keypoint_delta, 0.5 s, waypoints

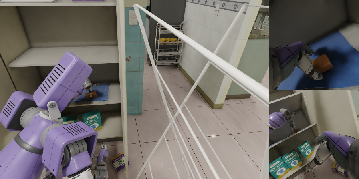R -258 926 690, -68 41 60, 57 -22 79, 93, tips 15 -7 124, 21 101 125, 4 101 125, -12 102 121. L -386 789 1187, -3 99 17, 33 17 -93, 83, tips 15 1 124, 21 -96 126, 4 -96 125, -12 -96 121. Camera 1342, 0 54 84, 100 -1 0

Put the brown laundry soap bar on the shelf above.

R500500500497501496503499503t500500500i500500500m500500500r500500500 L499522498496498509503501491t500494500i500505500m500504500r500503500
